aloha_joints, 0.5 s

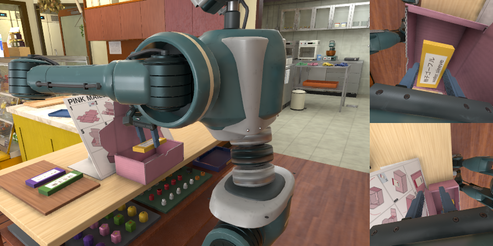R joints 92 56 -80 118 99 -97 -29, 390 -207 220, -1 7 -100, -100 -4 1, 35. L joints 91 24 -102 119 83 -65 7, 337 -12 105, 1 -25 -97, 100 2 0, 54. Torso joints 438. Base. Camera -259 599 430, 56 -78 -29, -81 -58 -2
[1.588, 0.412, -1.779, 2.068, 1.452, -1.136, 0.124, 0.49, 1.605, 0.974, -1.388, 2.062, 1.728, -1.694, -0.501, 0.32, 0.438, 0.000, 0.000, 0.000]

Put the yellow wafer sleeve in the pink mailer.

[1.575, 0.389, -1.783, 2.047, 1.437, -1.125, 0.132, 0.47, 1.607, 0.973, -1.386, 2.061, 1.732, -1.696, -0.501, 0.32, 0.436, 0.000, 0.000, 0.000]
